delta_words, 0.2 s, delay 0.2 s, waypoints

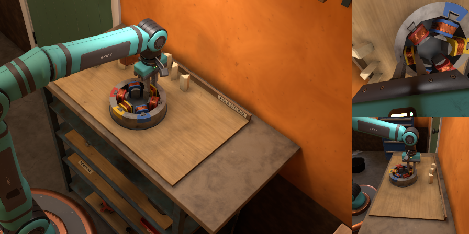R -36 1115 1103, 0 100 0, -70 0 -71, 24. Camera 1197, 4 76 65, 100 -5 0

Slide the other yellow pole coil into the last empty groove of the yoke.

R left 1 down 2 cw 1 open 20
